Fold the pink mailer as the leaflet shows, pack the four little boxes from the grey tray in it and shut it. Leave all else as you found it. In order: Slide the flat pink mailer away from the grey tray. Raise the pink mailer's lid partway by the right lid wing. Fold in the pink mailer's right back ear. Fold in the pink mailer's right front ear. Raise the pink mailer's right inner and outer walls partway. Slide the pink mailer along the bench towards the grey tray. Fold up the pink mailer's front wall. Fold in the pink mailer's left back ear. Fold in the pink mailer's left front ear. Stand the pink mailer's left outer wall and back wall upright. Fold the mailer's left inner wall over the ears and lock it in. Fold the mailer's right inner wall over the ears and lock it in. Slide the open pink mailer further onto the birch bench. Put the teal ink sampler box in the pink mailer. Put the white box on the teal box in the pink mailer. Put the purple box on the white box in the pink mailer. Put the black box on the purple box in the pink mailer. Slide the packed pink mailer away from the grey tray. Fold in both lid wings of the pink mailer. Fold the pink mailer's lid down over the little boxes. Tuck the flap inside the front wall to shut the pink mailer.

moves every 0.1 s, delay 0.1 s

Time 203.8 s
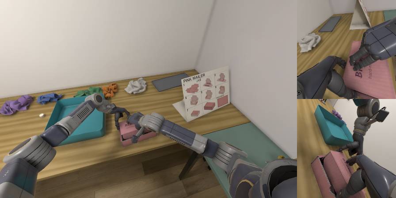C544 R480656353496598520423484562096t512491624i523602625m506601625r490540566l479539560e574620296 L460661364521591464444481420082t516503625i521404626m506408626r490459560l478459555e409599290 E490543

R503500489498500500500t505510503e504500498 Lr500500499l500500499
R504500490496500499500i501497501 Lt500491501
R504501493490500496500i501495502 Lt500492501i501502500
R504502496486500493500t501506501i502493502m500500501 Lt499494501
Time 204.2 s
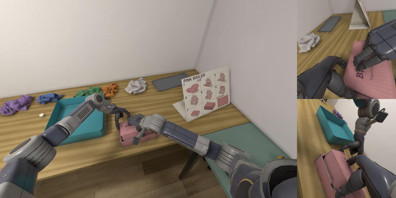C544 R482656349497599516424488563095t517495625i523607624m506602624r490540566l479539560e575620295 L461661363521591463443481420082t516504624i523406626m506408626r490459559l478459554e409599290 E490543

R503505498483499492500i502490503 Lm500499500
R504508498483499492500t498501500i502488503m500496502 Lt499496501i500501500r500500501l501500501
Rt497499500i501489503m500495502 Lr500500502l501501502
R502505498495500496500t497497499m500493502 Lr500500503
